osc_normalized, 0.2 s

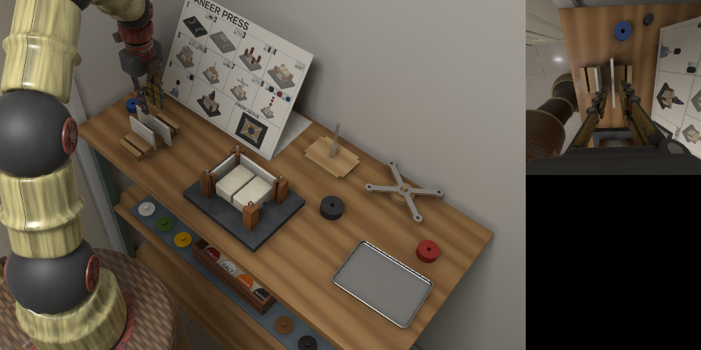R 504 395 121, 0 0 -100, 100 3 0, 24. Base. Camera -51 -472 1081, 47 41 -78, 68 -73 3

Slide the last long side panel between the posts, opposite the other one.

[-0.002, 0.010, -0.120, 0.000, 0.000, 0.000, 0.64, 0.000, 0.000, 0.000]
